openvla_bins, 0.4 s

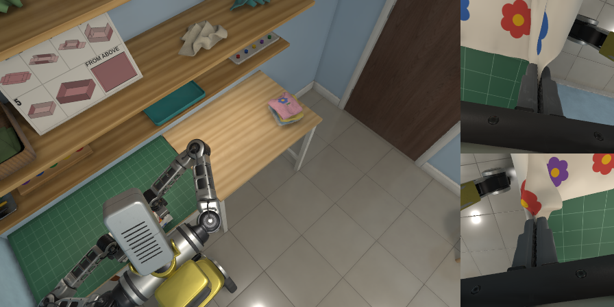R -331 297 1427, 4 52 85, -71 -58 39, 2. L -509 485 1400, 5 52 85, 71 58 -39, 3. Base. Camera 2303, -3 -50 -86

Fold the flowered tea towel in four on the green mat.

113 119 143 146 112 137 1 114 117 134 147 111 137 0 128 128 128
